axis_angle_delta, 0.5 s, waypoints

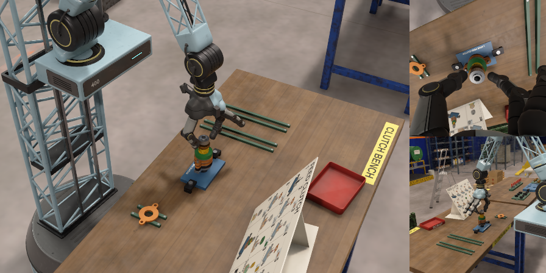R 562 1 147, 1 2 -100, 28 96 2, 44, tips 0 -35 176, 30 124 158, 0 32 178, -30 124 158. Base. Camera 1298 -1072 1256, -43 63 -65, 82 58 1

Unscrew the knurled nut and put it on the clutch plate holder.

position: 0.1 -0.1 0.0; rotation: 0.00 0.00 -1.00 56.4; gripper: 4.4; thumb: 0.0 -0.1 0.0; index: 0.0 0.1 -0.1; middle: 0.0 0.0 0.0; ring: 0.0 0.1 -0.1
base: 0.0 0.0 0.0
